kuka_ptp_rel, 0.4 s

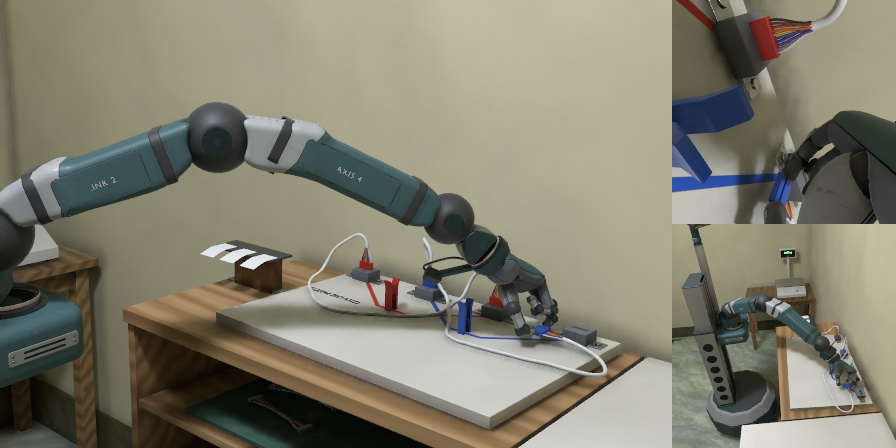R joints 48 61 55 15 -47, 586 -608 36, -10 -54 -83, 98 -22 2, 13, tips 18 27 106, 18 66 108, 7 44 65. Torso joints 478. Base. Camera -618 -1063 505, 80 56 -24, 58 -82 2

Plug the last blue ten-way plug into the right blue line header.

PTP_REL {A1 3.11, A2 0.28, A3 -6.80, A4 13.30, A5 23.16}
GRIP(0.0)
SET_thumb({thumb_x -1.0, thumb_y -0.9, thumb_z 0.9})
SET_index({index_x -0.6, index_y 1.1, index_z 1.1})
SET_middle({middle_x 0.0, middle_y 1.0, middle_z -0.9})
